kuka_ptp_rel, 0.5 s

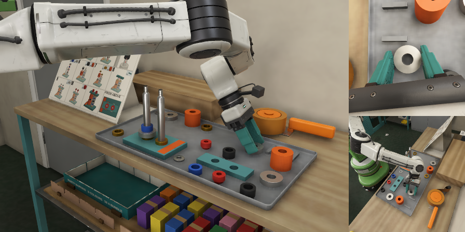R joints 30 94 -117 68 -108 78 113, 945 -96 23, 19 -51 -84, -94 -35 0, 51. Torso joints 405. Camera 248 -585 432, 60 71 -37, 76 -64 0

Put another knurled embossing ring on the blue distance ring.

PTP_REL {A1 0.94, A2 3.98, A3 1.71, A4 4.95, A5 2.15, A6 3.19, A7 1.53}
GRIP(39.7)
